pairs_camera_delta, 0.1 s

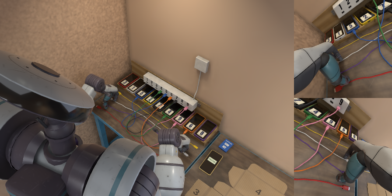R 165 295 1306, -6 77 64, 80 -35 50, 46, tips 21 12 152, 21 104 154, 8 54 93. L -232 30 1563, -11 75 66, -53 51 -67, 46, tips 22 -13 152, 22 -103 153, 9 -54 93. Base. Camera 1177, -1 -69 -72

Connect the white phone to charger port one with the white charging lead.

R: position x=+2 y=-4 z=-4 rotation rx=+0.2 ry=+0.7 rz=+0.4 grip=-9 thumb thumb_x=+1 thumb_y=+6 thumb_z=-10 index index_x=+2 index_y=-8 index_z=-12 middle middle_x=+0 middle_y=+0 middle_z=+0 | L: position x=+0 y=-7 z=-3 rotation rx=+0.7 ry=+0.4 rz=-0.7 grip=-8 thumb thumb_x=+1 thumb_y=-6 thumb_z=-10 index index_x=+2 index_y=+7 index_z=-12 middle middle_x=+0 middle_y=+0 middle_z=+0 | base forward=+0 left=+0 turn_left=+0.0
